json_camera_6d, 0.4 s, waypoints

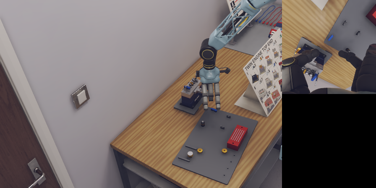R 359 -3 1928, 14 75 65, -5 66 -75, 58, tips 0 -41 165, 30 123 159, 0 40 167, -30 124 157. Camera 1424, -14 -75 -65
{"arm": {"position": [0.359, -0.003, 1.928], "rotation": [0.990, -0.071, -0.125, -0.048, 0.657, -0.753], "gripper": 0.058, "thumb": [0.000, -0.041, 0.165], "index": [0.030, 0.123, 0.159], "middle": [0.000, 0.040, 0.167], "ring": [-0.030, 0.124, 0.157]}}

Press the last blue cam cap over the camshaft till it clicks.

{"arm": {"position": [0.376, 0.026, 1.943], "rotation": [0.883, -0.388, 0.265, 0.449, 0.531, -0.719], "gripper": 0.058, "thumb": [0.000, -0.042, 0.165], "index": [0.030, 0.126, 0.156], "middle": [0.000, 0.040, 0.167], "ring": [-0.030, 0.124, 0.157]}}
